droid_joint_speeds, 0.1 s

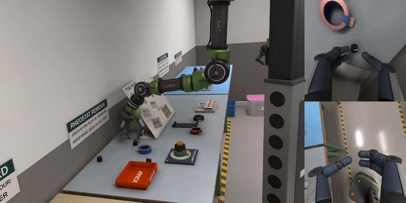R joints 65 -9 117 47 -84 78, 342 -558 230, 31 -40 -86, -85 -52 -7, 13, tips 0 -16 130, 12 14 131, -12 14 130. L joints 36 -4 87 -16 -45 -156, 405 480 51, 0 0 -100, 60 80 0, 29, tips 0 24 145, 12 -23 146, -12 -23 147. Torso joints 836. Base. Camera -673 1132 572, 78 -56 -28, -61 -79 -9

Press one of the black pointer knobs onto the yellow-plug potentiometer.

[0.00, 0.00, 0.00, 0.00, 0.00, 0.00, 0.90, 0.000, 0.000, 0.000, 0.000, 0.000, 0.000, 0.000, 0.000, 0.000, 0.00, 0.04, -0.23, -0.05, 0.18, 0.08, 0.76, 0.000, 0.000, 0.000, 0.000, 0.000, 0.000, 0.000, 0.000, 0.000, 0.000, 0.000, 0.000, 0.00]
